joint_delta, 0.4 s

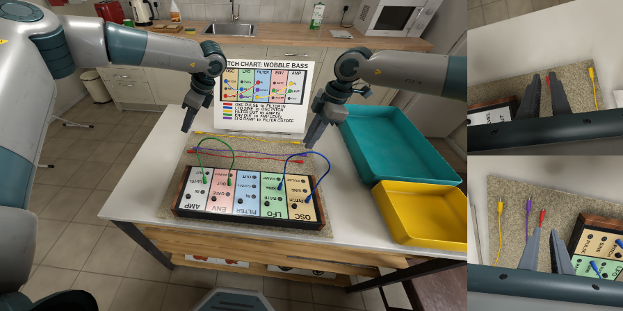R joints 102 41 -103 98 -76 79 -37, 620 -204 127, -4 13 -99, -100 -4 3, 18. L joints 107 25 -113 92 -86 97 -33, 643 229 143, -1 43 -90, 99 -9 -5, 16. Torso joints 689. Base. Head 6 47. Camera 135 8 563, 67 7 -74, 10 -100 0

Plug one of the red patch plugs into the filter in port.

R499461466501447508571500 L439395405466427535615500 T501 B500500500
